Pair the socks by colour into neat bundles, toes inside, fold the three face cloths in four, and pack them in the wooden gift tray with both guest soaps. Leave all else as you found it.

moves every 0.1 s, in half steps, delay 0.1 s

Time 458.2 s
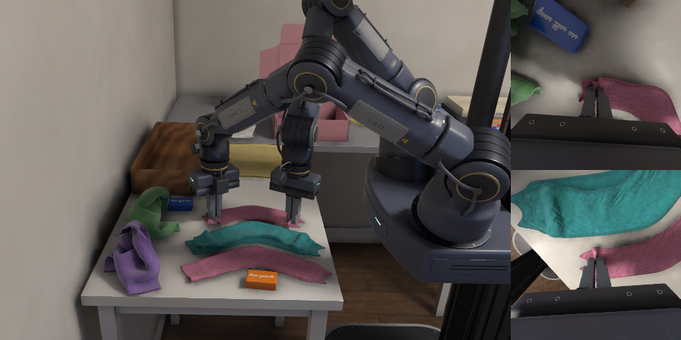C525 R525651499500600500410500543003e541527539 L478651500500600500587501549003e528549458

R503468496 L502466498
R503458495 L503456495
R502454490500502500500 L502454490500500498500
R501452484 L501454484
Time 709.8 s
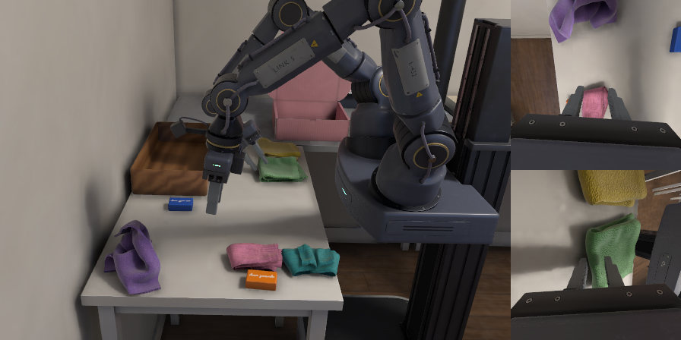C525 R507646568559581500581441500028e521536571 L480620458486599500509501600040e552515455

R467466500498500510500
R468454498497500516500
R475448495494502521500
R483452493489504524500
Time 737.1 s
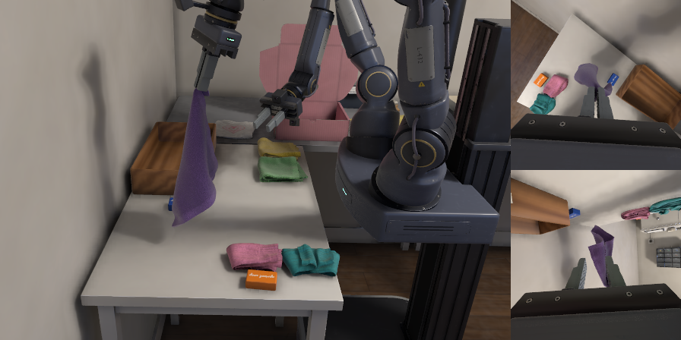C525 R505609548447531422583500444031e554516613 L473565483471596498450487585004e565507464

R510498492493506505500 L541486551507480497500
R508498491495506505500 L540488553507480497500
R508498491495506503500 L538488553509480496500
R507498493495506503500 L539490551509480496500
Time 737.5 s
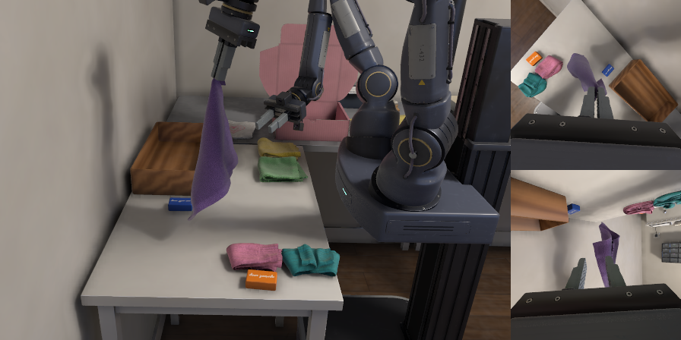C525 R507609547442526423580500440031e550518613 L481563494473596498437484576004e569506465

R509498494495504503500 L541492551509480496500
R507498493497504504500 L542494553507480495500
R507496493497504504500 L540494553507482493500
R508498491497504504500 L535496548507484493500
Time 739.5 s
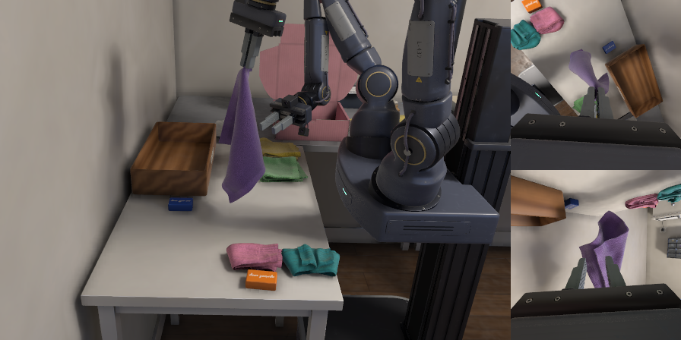C525 R509608544437521425577500436031e544522613 L495561514480598503420482557004e572505468

hold
hold
hold
hold
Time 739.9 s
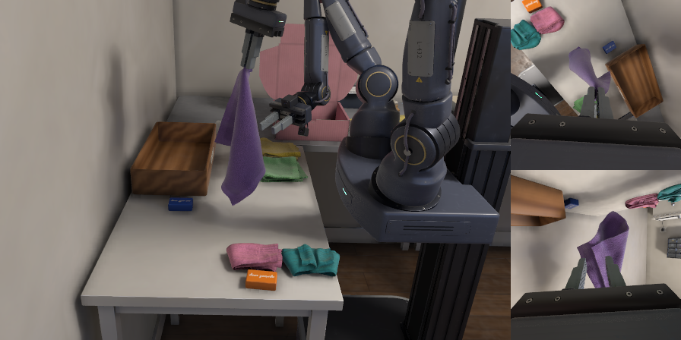C525 R509608544437521425577500436031e544522612 L495561513480598503420482557004e572505468

R502500498 L500498498500502500500
R504500499 L500498498500508500500
R504500499500498500500 L500498498500516500500
R504498499500496500500 L501498496498522500500
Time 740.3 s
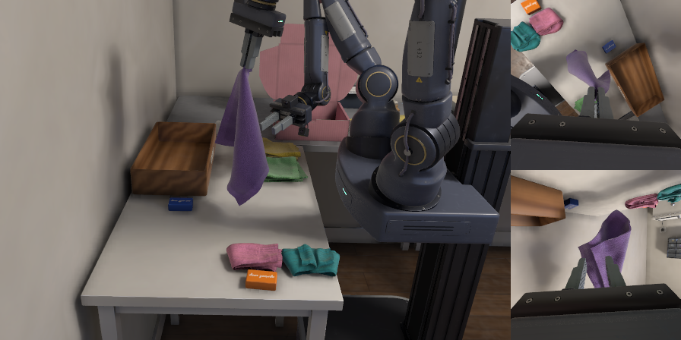C525 R509608544438521425577500436031e544522612 L495561513481598504422482560004e572505468

R504498499500494500500 L499498496498528500500
R504500499500494500500 L497498495498532500500
R504500499500494500500 L497498495500534500500
R507498497500494500500 L499498496500534500500
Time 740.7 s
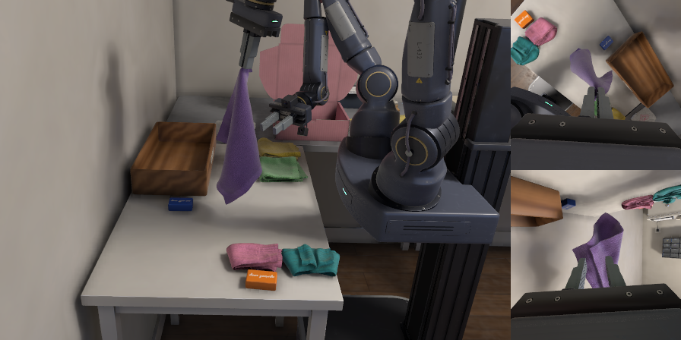C525 R510609544441521422579500439031e545522613 L494561513482598507436483575004e571505467

R507498497500494500500 L499498496500534500500
R507498497500494500500 L499498496498534500500
R505500497500494500500 L497498495498534500500
R505500497500492500500 L497498495498534500500
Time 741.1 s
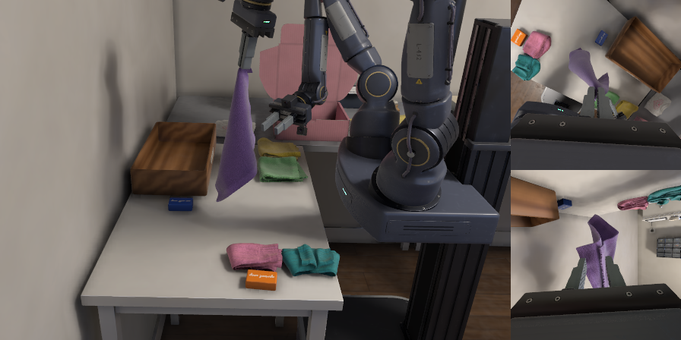C525 R511608543444521420582500443031e545521613 L493561512484598510456484588004e570506466

R505498497500492500500 L499498496500534500500
R506498499500492500500 L498498498500534500500
R507498497500494500500 L499498496500534500500
R507500497500494500500 L499498496498534500500
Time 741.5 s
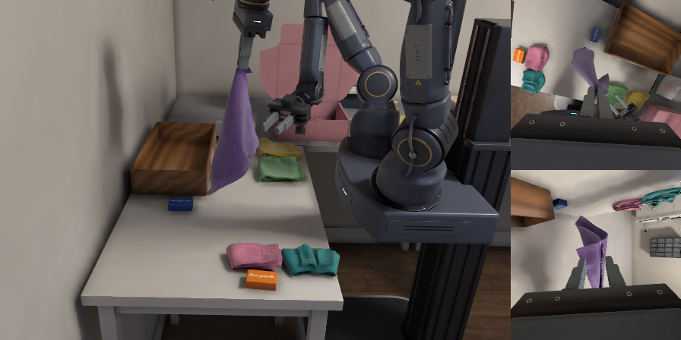C525 R512608543449521417585500448031e546521614 L492561511487598513479484596004e569506466

R505498497500492500500 L498498498498534500500
R507498497500492500500 L498498498500534500500
R507498497500494500500 L498498498500534500500
R507500497500494500500 L499498496500534500500
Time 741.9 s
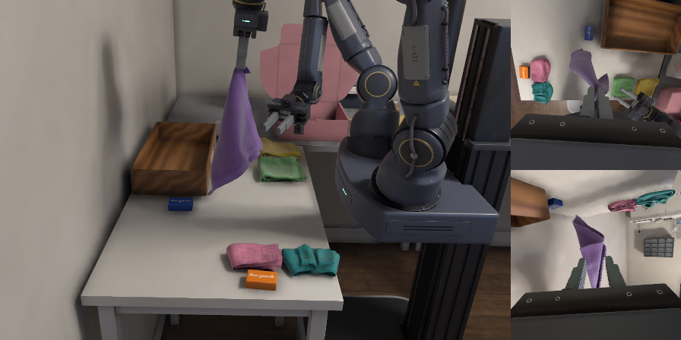C525 R512608543453521414588500452031e546521614 L492560511491598515503485599004e567507466

R505500497498492500500 L498500498500534500500
R505500497498492500500 L498500498500534500500
R505498495500492500500 L500500498498532500500
R507498495500492502500 L500498498498534502500
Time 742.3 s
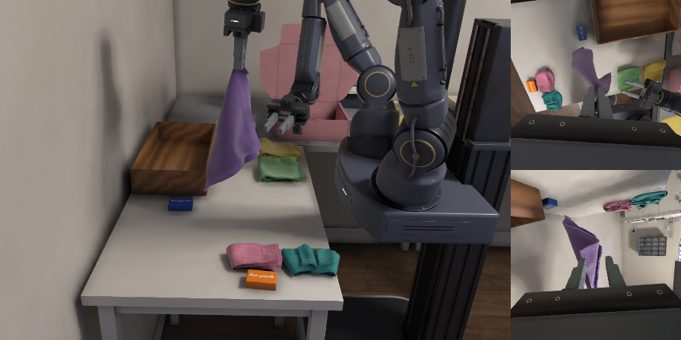C525 R513609542458520412590499456031e546522614 L491561510496599517527485595004e564508466

R507498493500492502500 L498498498500534502500
R505498495498494500500 L498498498500534500500
R505496493498492500500 L500498498500534500500
R505498493500492502500 L500498498500534500500
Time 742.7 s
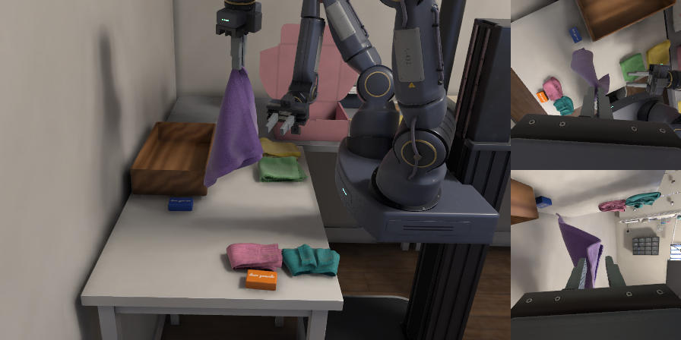C525 R514608541462520410592499461031e546522614 L490560510499599517550486586004e562508466

R505498493500492502500 L500500498500534500500
R505498493500492500500 L498500498500534502500
R505498493498494500500 L498498498500532502500
R507498493498494502500 L500498498500534500500
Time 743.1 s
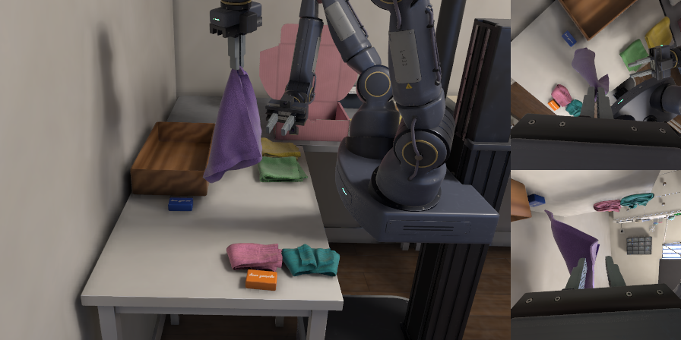C525 R515608540468519407594499467031e545522614 L490561509503599516569486571004e559509466

R505498493498492502500 L500498498502534500500
R505496493500492500500 L500498498502534500500
R505496493500494500500 L500500498500530500500
R505498493498494502500 L500500498500526500500
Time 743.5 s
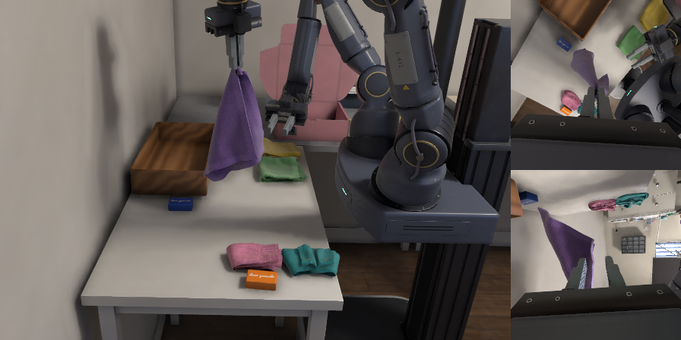C525 R516608538472518406596499471031e544523614 L489560509507598516584486552004e556510466

L500498500500518502500
R502498498500498500500 L500498500500510502500
L502498500500506500500
hold
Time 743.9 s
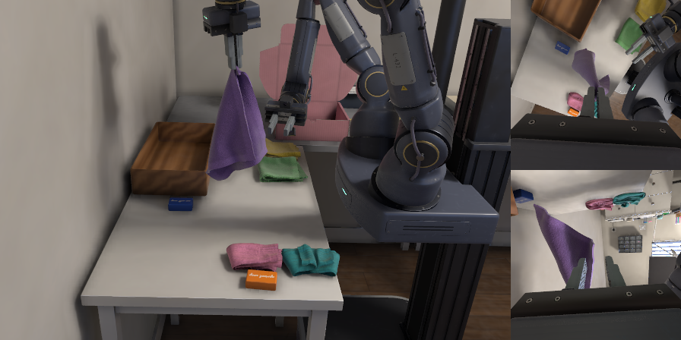C525 R516608537474517405597499474031e543523614 L489560509508599515590486542004e555511466

hold
hold
hold
hold
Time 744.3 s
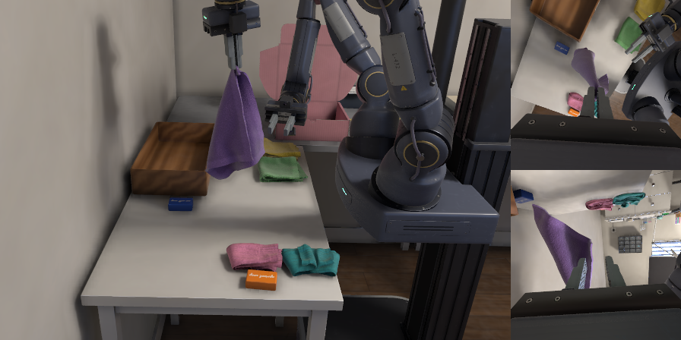C525 R516608538474517405597499474031e543523614 L489560509509599515590486541004e554511467

hold
hold
hold
hold
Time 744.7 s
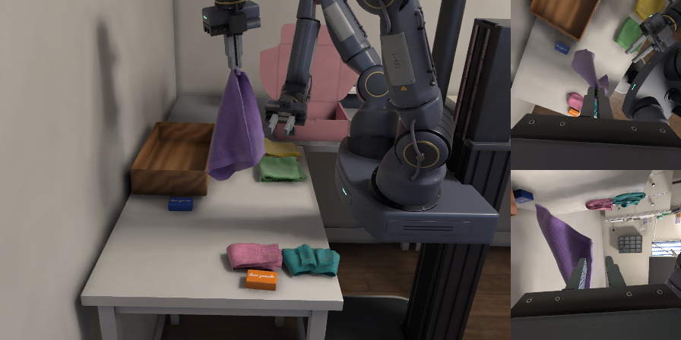C525 R516608538474517405597500474031e543523614 L489560509508599515590486541004e554511467

hold
hold
hold
hold
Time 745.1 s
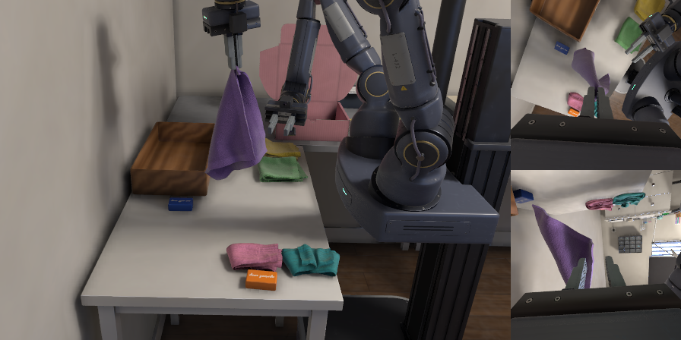C525 R516608538474517405597500474031e543523614 L489560509508599515590486541004e554511467

hold
hold
hold
hold
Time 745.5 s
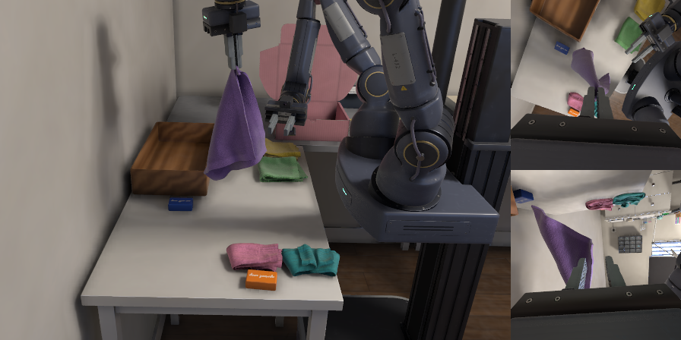C525 R516608538474517405597500474031e543523614 L489560509508599515590486541004e554511467

hold
hold
hold
hold
hold
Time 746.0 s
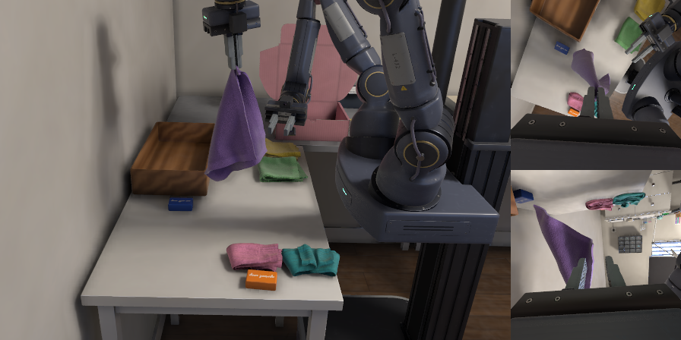C525 R516608538474517405597500474031e543523614 L489560509508599515590486541004e554511467

hold
hold
hold
hold
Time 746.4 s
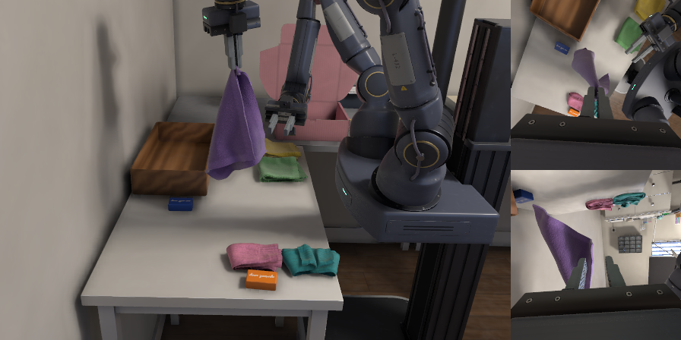C525 R516608538474517405597500474031e543523614 L489560509508599515590486541004e554511467

hold
hold
hold
hold
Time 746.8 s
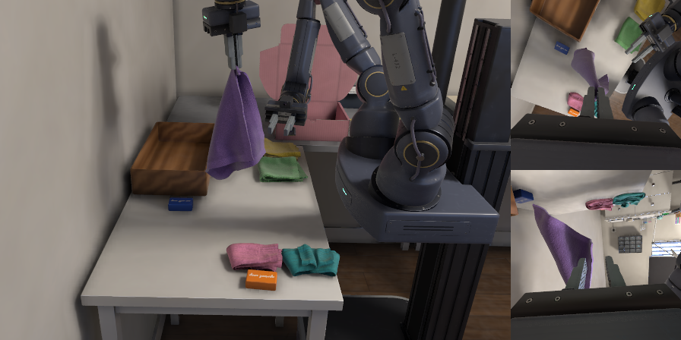C525 R516608538474517405597500474031e543523614 L489560509508599515590486541004e554511467

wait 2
R501500494
R500502490500502500500
R496504481500504500500
R493506474500504500500
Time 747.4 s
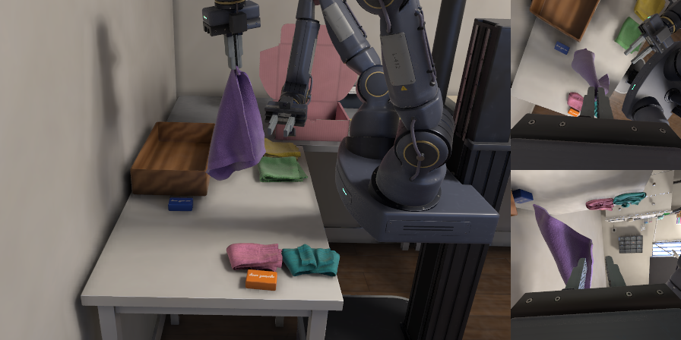C525 R516608536474517405596499473031e543523613 L489560509508599515590486541004e554511467

R490506467500506502500
R489506463500508502500
R489506461500508502500
R487506461498506502500
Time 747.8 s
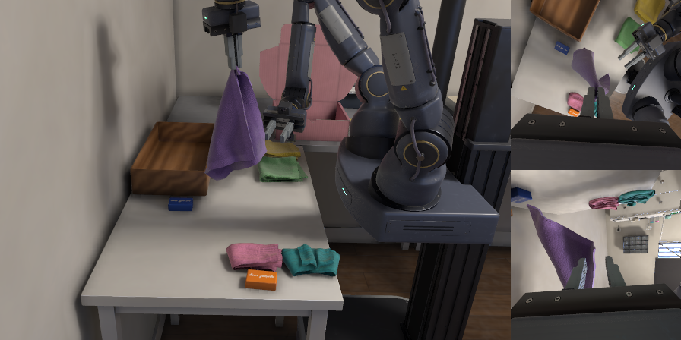C525 R513609529469517406595500469031e538526610 L489560509508599515590486541004e554511467

R487504461498506502500
R487502463498506500500
R487502463498506502500 L504498499
R486502460496506501497
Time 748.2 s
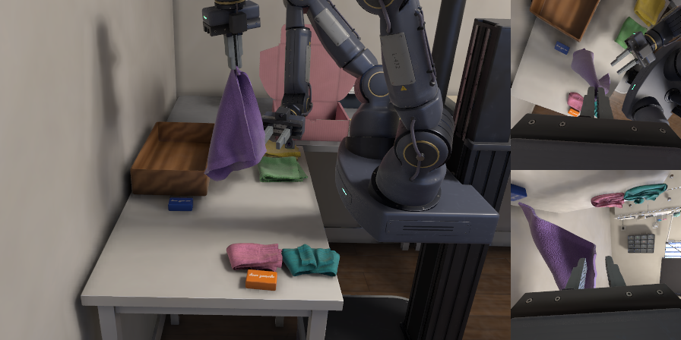C525 R510610521465515407594500465031e532529606 L489560509508599515590486541004e554511467

R486500460496506501500
R487498463496506501500
R486498467497504504500
R489500471498504502500
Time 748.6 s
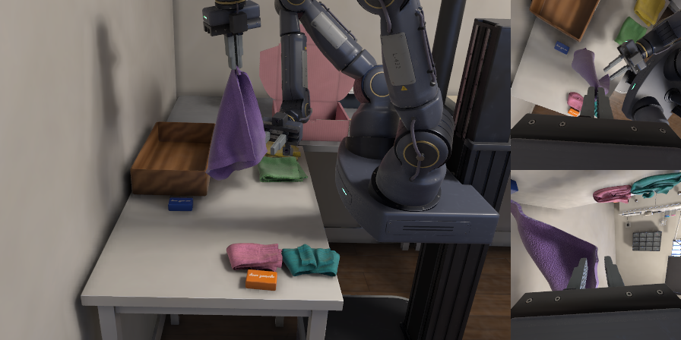C525 R507611513461512409592500461028e526532600 L489560509508599515590486541004e555511466

R492500480498502502500
R496498489498502502500
R499498494
hold
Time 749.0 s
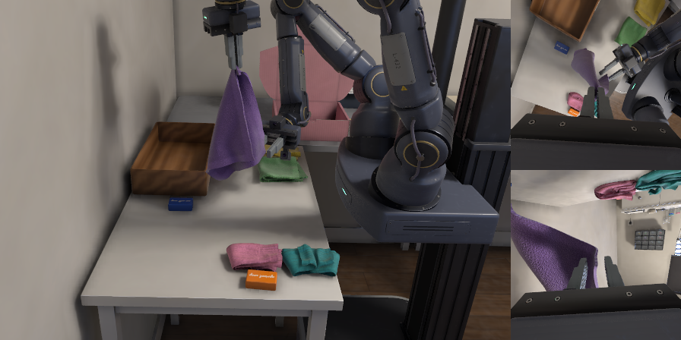C525 R505611509460510409591500460028e524534596 L489560509508599515590486541004e555511466

hold
R502498500500500500490
hold
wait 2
R502498500500500500491
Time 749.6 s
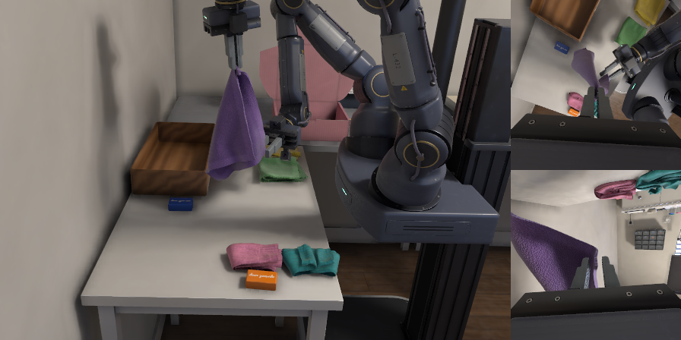C525 R505611509460510409591500460018e523534596 L489560509508599515590486541004e555511466

hold
R502500500500500500495
hold
hold
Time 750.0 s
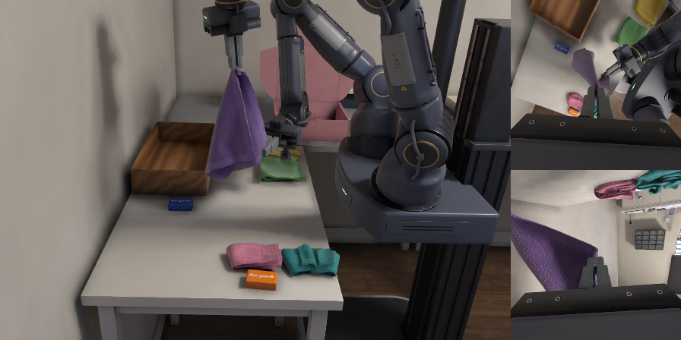C525 R505611509460510409591500460003e524534596 L489560509508599515590486541004e555511466

hold
hold
hold
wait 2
R503496505502498498500 L503500496
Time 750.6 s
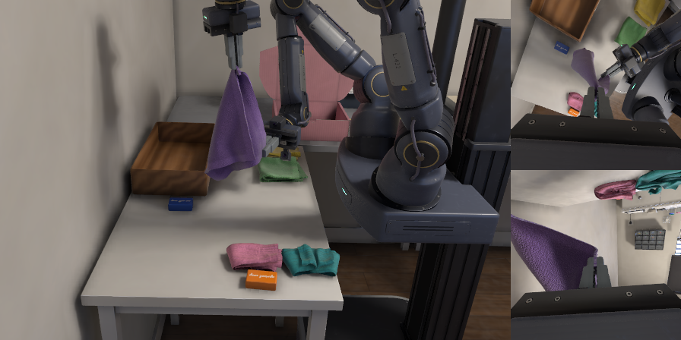C525 R505611509460510409591500460003e523534596 L489560509508599515590486541004e555511466

R504494513507498497500 L504502491500498500500
R504490523513494495500 L508506481498496498500
R506488532518492493500 L511508474498496498500
R506484540524490491500 L515510468496494497500
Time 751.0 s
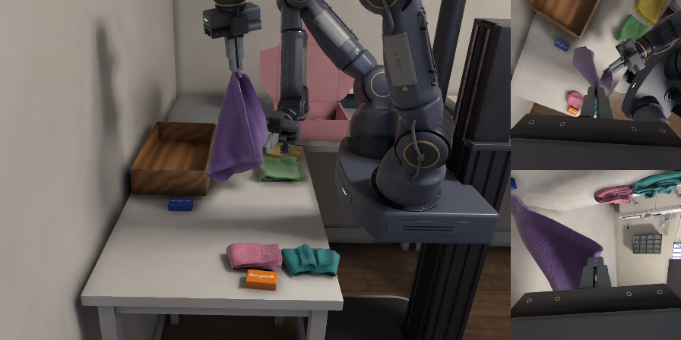C525 R505610512463517409593500462003e528530598 L490562506509599514589485543004e555511466

R509482545529488489500 L517512467496494497500
R510480543529488489500 L519516467497494495500
R511480539531488490500 L519518465497494495500
R512478533530488492500 L521518467497494495500
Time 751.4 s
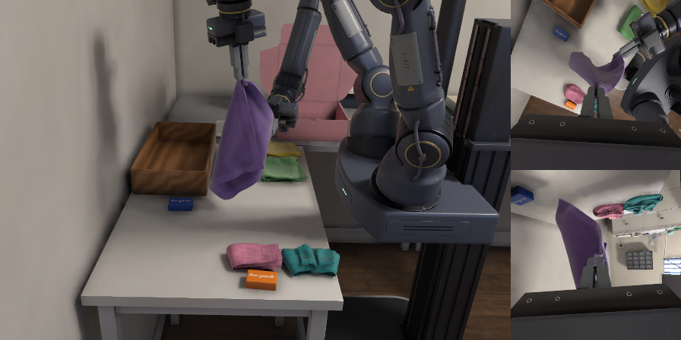C525 R507606521472537411595500470003e545518605 L493565499511599513587484547004e559510463

R511476527530488492500 L522518470496496497500
R513474525530490492500 L524520472495496497500
R514474521530490492500 L526522475495496497500
R516472520530490492500 L527524475495494497500
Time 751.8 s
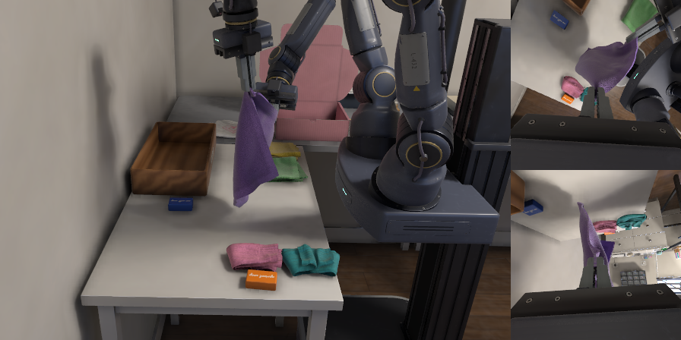C525 R509601527481557420597501477003e561511606 L497569493514599510585483551004e562509460

R517472518530490492500 L529524475495494497500
R517472518532492492500 L531524478495496497500
R517472518534492495500 L531524480495496497500
R517472516534492495500 L532524482495496497500
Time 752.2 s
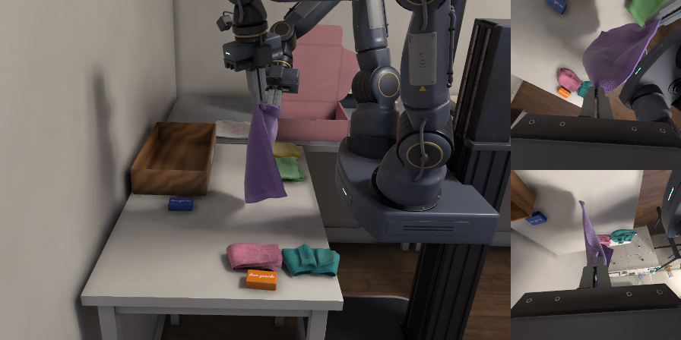C525 R512595531489574434599500483003e572507604 L503574489515599507582483554004e567509458

R518472512532492494500 L531524486
R518474510531490496500 L533524488496498499500
R519474508531490496500 L535522491496498499500
R519476506531492496500 L534520493496498499500
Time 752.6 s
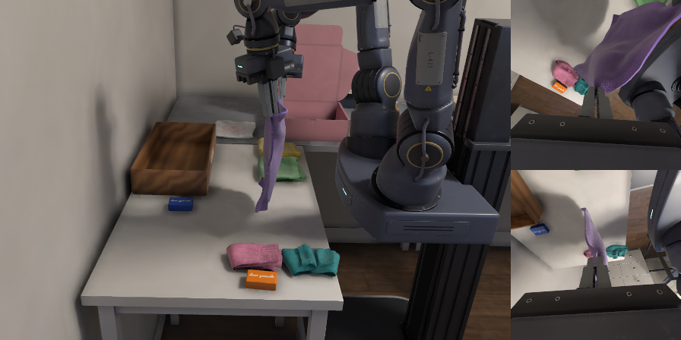C525 R515589533495587452599500490003e576506603 L509580485517599504581484556004e571508456

R520476504533492497500 L534520493496500499500
R520478502531490498500 L534520493496500499500
R520480500531490498500 L534518495496498499500
R518480500529492500500 L531516496
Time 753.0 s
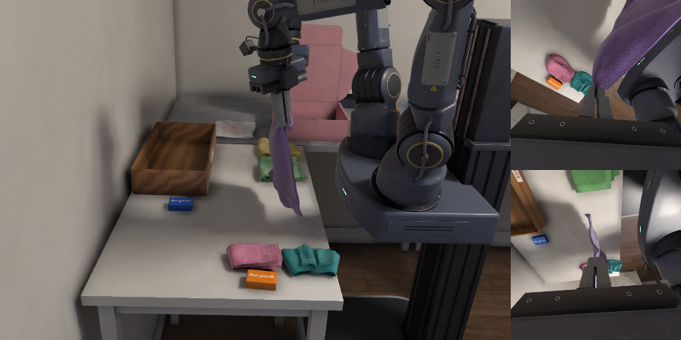C525 R519585534499596473600500496003e575506600 L516584484517599502581485557004e576507455

R517482497524494501500 L529514498498500500500
R513488498516496499500 L520508500
R509494498510496500500 L514504501
R504496499 L508502502
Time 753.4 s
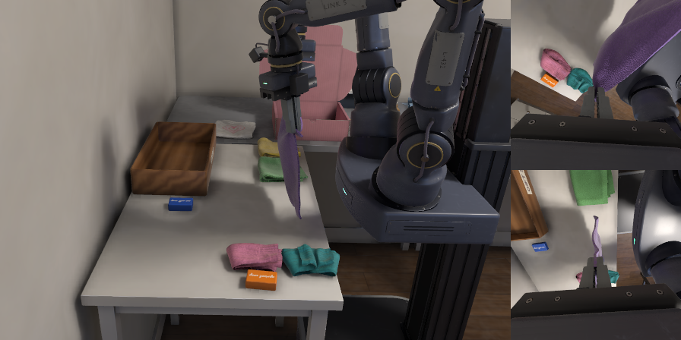C525 R521582534500599488600500500003e574505597 L521587483517598501580486558004e580507454

R504498501502500500500
hold
hold
hold
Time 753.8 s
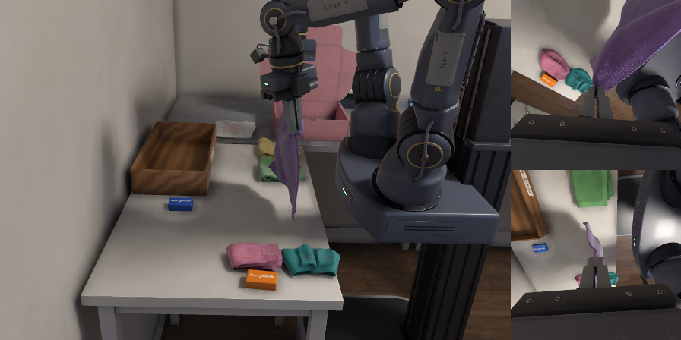C525 R522582533500599490600500500003e573505596 L522587484517598501580485558004e580507454

hold
hold
hold
R502498500
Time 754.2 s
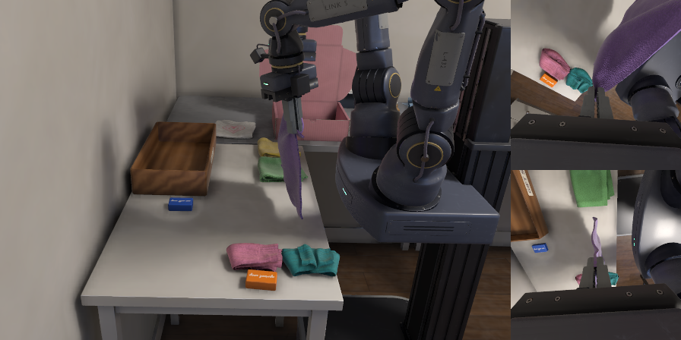C525 R522582533500599490600500500003e573505596 L521587484517598501580485558004e580507454

hold
hold
hold
hold
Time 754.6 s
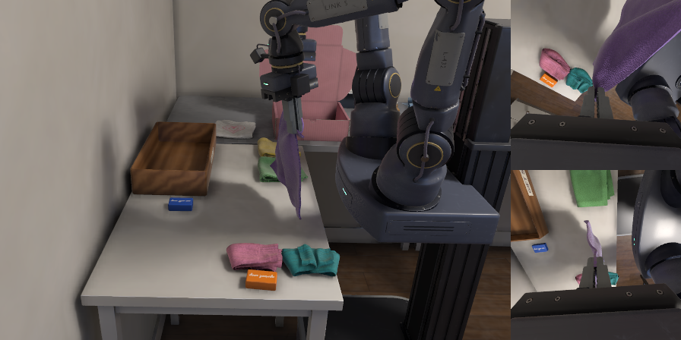C525 R522581533500599490600500500003e573505596 L521587484517598501580485558004e580507454

hold
hold
hold
hold
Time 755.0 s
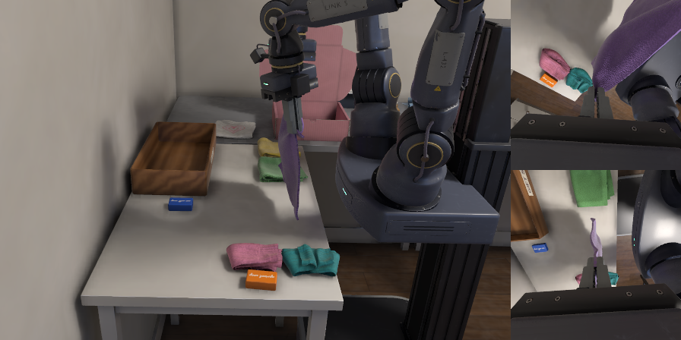C525 R522581533500599490600500500003e573505596 L521587484517598501580485558004e580507454

hold
hold
hold
hold
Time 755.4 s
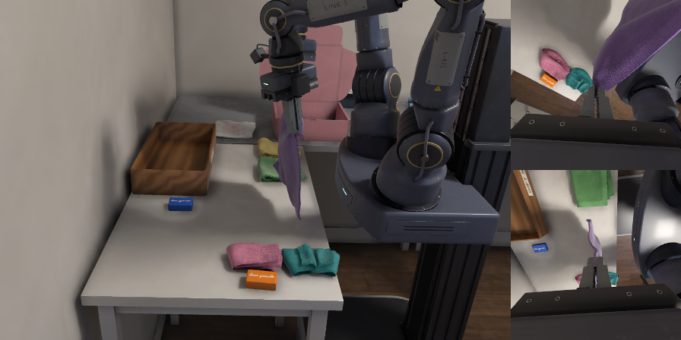C525 R522581533500599490600500500003e573505596 L521587484517598501580485558004e580507454

hold
R510500502500498498500 L508498500
R518500502501498496500 L514498501
R533500500500498492500 L524498501498500498500
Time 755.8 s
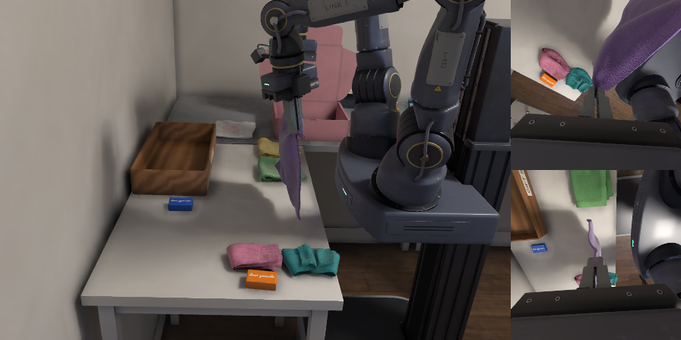C525 R522582533501599490600499500003e573505596 L522587483518598501580485558004e581507454

R545500501501500486500 L533500500
R556504503502500482500 L543502498499500496500
R563508502502498480500 L547502499499500494500
R567512503500498480500 L549502500500500490500
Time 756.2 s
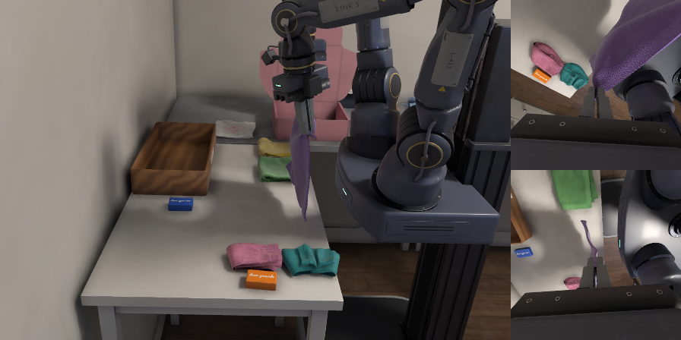C525 R532582534511599491599489501003e574505597 L529588483520598500580484558004e585507453

R565514503500498480500 L549504498500500490500
R563518502500498478500 L551506498500500490500
R561524502502498478500 L551508500500500488500
R557530501502500480500 L549516500499500485500
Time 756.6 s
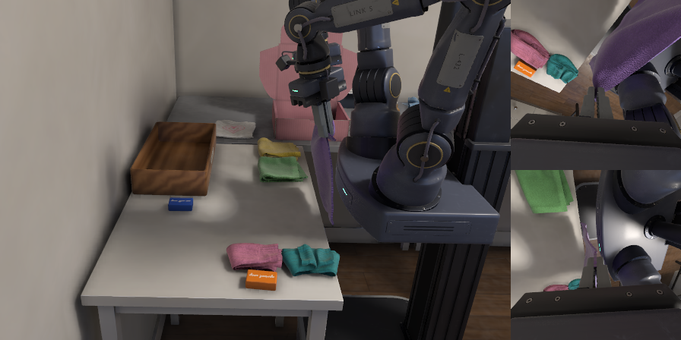C525 R545586534526596491597474502003e576505598 L540589483527596500579478557004e590508451

R549534502500500482500 L547526499499500485500
R540540502499500484500 L541538500501500486500
R531548500498498487500 L531548500500500488500
R514554501500498492500 L516554501500500490500
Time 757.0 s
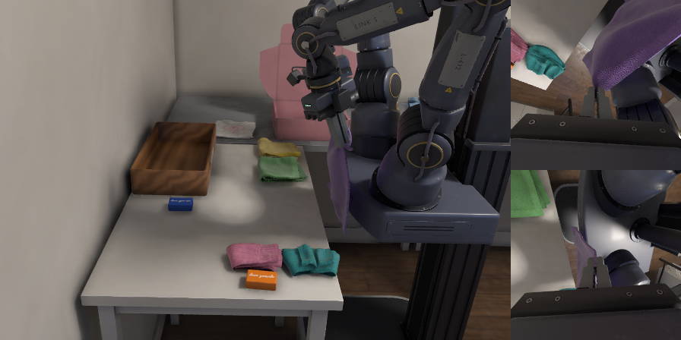C525 R553593534536593492593464502003e574505596 L547594483535594500577471557004e591508451

R498554500499500494500 L502556500499500494500
R482550500 L490550500
R469544502 L480542500
R457530502 L469528502
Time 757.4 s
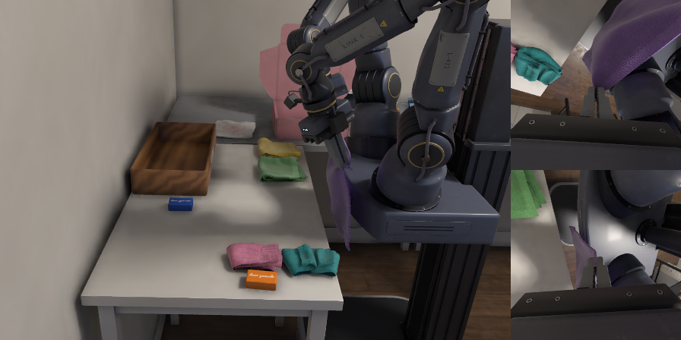C525 R553605534541591492591459503003e567506591 L548606483540591499575467558004e582507453

R447516500500500502500 L459516502
R443506501501500504500 L453508501501500504500
R441504500501500504500 L451504500
R443504501499500504500 L453504501499500504500
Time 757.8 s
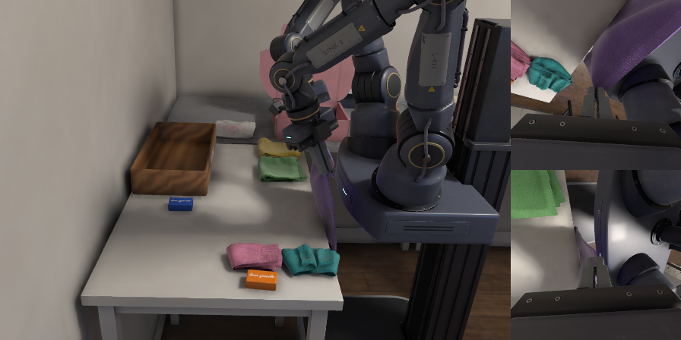C525 R541608534539592492592461502003e560507586 L539610483539592500575468557004e572508455

R443506501499500504500 L451504500499500504500
R443506501499500504500 L449504500499500504500
R441504500501500504500 L447504502501500506500
R441504500501500506500 L447504502501500506500
